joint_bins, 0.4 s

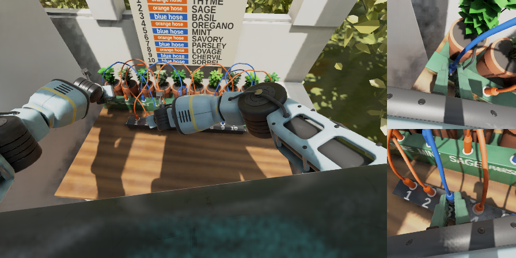R joints 87 -5 -117 58 38 -39 82, 608 89 58, 66 25 -71, 35 -94 0, 12. L joints 82 22 -92 34 59 -31 39, 752 325 88, 69 8 -72, 11 -99 0, 12. Torso joints 503. Base. Camera 106 -9 620, 60 -7 -80, -12 -99 0

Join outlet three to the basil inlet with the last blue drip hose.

123 125 128 119 125 132 127 0 124 119 132 109 137 135 113 1 128 128 128 128
